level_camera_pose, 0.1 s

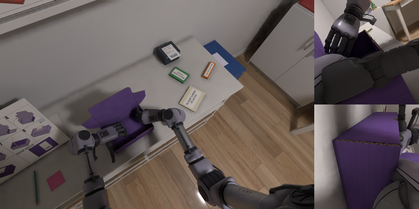R -81 807 323, -46 58 68, -84 -4 -54, 24, tips 15 27 125, 22 66 126, 5 66 125, -12 66 122, -32 67 109. L -208 838 176, 23 97 4, -78 21 -59, 77, tips 120 4 40, 24 -89 123, 5 -87 119, -14 -85 117, -42 -112 96. Base. Camera 1662, 0 91 42, 100 0 0
R480702331454558568416496446024t500500500i500500500m500500500r500500500l500500500 L448709294523597504422521441077t500500500i500500500m500500500r500500500l500500500 B500500500

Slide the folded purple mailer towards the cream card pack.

R480703331452556568417496444024i500500499l500499500 L448712294521598502422518440076i500500501m500501502r500501500l500498499 B502500498
